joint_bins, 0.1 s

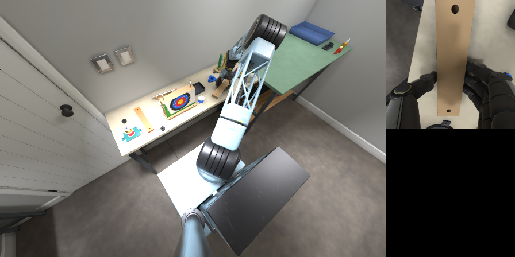R joints 61 57 19 80 -20 45 -54, 577 -599 35, 3 1 -100, 96 29 3, 54, tips 0 -39 175, 30 38 178, 0 38 178, -30 38 178. Torso joints 680. Base. Camera -6 163 865, 40 -29 -87, -59 -81 0

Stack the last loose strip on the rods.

127 120 128 136 130 128 131 65 128 128 128 128 128 128 128 129 128 128 128 128 128 128 128 128
